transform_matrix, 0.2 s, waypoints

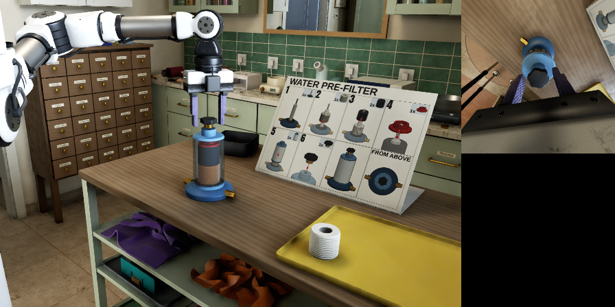R 702 -155 1071, 0 0 -100, 72 -69 0, 56. Camera -143 -632 1314, 85 42 -32, 44 -90 1
matrix: 0.691 0.723 -0.001 0.702 0.723 -0.691 0.003 -0.155 0.001 -0.003 -1.000 1.071; gripper: 0.056

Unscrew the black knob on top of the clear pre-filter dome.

matrix: 0.944 0.331 -0.001 0.702 0.331 -0.944 0.002 -0.155 -0.001 -0.002 -1.000 1.071
